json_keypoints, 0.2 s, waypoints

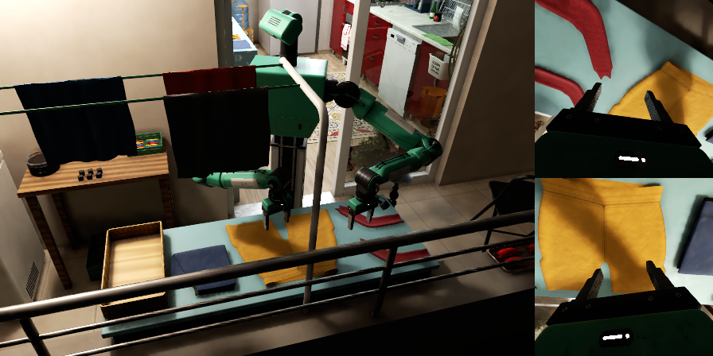R 507 36 963, 0 -1 -100, 64 -77 1, 81. L 445 355 964, 0 0 -100, 64 -77 0, 81. Base. Camera 1677 205 2013, -80 -14 -58, -18 98 1
{"right": {"points": [506.0, 37.8, 1083.0, 474.3, 75.3, 962.5, 538.8, -2.4, 963.6]}, "left": {"points": [445.2, 354.8, 1084.2, 477.1, 315.8, 964.1, 412.9, 393.6, 964.2]}, "base": [0.0, 0.0, 0.000]}

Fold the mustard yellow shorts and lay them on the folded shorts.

{"right": {"points": [467.7, 48.5, 1077.3, 437.8, 86.3, 956.9, 498.0, 8.5, 957.7]}, "left": {"points": [466.8, 348.6, 1078.2, 496.0, 309.8, 957.9, 436.1, 388.0, 958.4]}, "base": [0.0, 0.3, 0.000]}
